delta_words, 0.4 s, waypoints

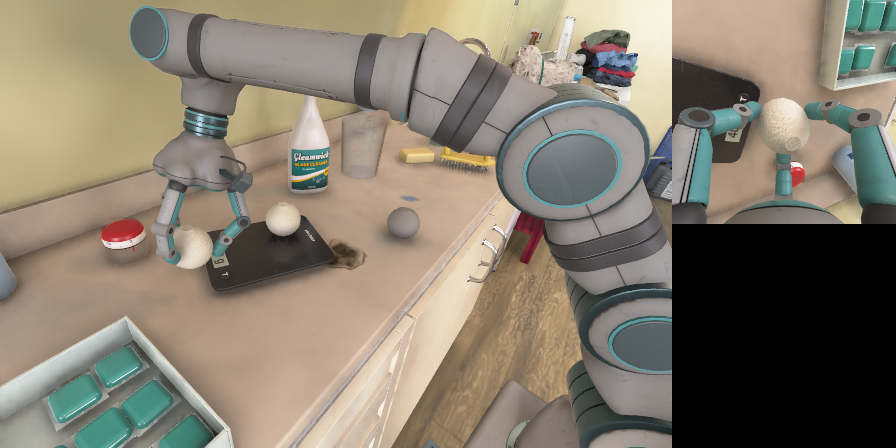R -214 338 432, -19 95 -25, -92 -26 -29, 63, tips 0 -43 178, 35 20 177, -36 20 177. Camera 446, 4 55 84, 100 -7 0

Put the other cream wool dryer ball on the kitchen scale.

R right 73 down 8 away 62 tipright 1 close 14t500506499i495495499m505497498
